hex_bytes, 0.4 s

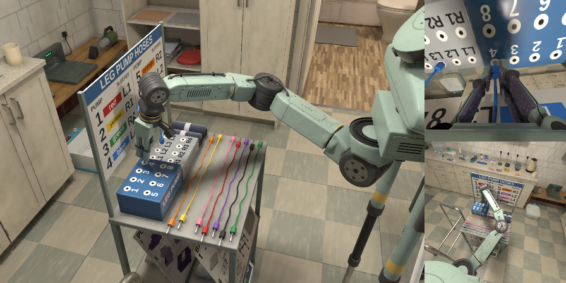R -215 725 904, -22 97 11, -43 0 -90, 14. Camera 858, 0 60 80, 100 1 0

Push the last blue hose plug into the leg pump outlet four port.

82D7FC8DB800800800FF1
